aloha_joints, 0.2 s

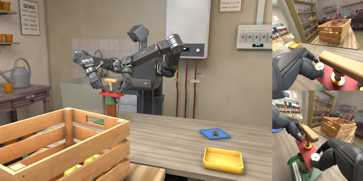R joints 109 36 -105 91 117 -40 26, 563 -19 1038, -24 43 -87, 86 51 1, 10, tips 14 23 104, 14 54 105, 5 37 54, -8 33 49, -18 34 44. L joints 131 24 -127 111 71 -70 150, 569 90 1038, 40 -31 -86, -63 -78 -1, 10, tips 13 -23 104, 13 -54 106, 5 -38 53, -8 -35 47, -18 -35 43. Torso joints 661. Base. Camera 1690 732 1302, -88 -42 -20, -43 90 1
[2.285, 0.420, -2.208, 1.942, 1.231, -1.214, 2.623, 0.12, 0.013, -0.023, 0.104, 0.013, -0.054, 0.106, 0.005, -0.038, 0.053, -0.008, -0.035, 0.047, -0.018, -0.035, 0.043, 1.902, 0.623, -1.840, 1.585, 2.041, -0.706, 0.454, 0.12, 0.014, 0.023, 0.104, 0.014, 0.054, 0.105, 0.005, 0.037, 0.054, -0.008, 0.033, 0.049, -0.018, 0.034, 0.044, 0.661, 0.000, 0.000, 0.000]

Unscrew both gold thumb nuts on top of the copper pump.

[2.315, 0.215, -2.256, 1.801, 1.458, -1.373, 2.842, 0.00, 0.017, -0.042, 0.098, 0.017, -0.033, 0.098, 0.005, -0.038, 0.053, -0.009, -0.035, 0.047, -0.018, -0.035, 0.043, 1.742, 0.536, -1.640, 1.314, 2.279, -1.009, -0.084, 0.00, 0.014, 0.039, 0.099, 0.016, 0.036, 0.098, 0.005, 0.038, 0.053, -0.008, 0.034, 0.048, -0.018, 0.034, 0.044, 0.661, 0.000, 0.000, -0.001]
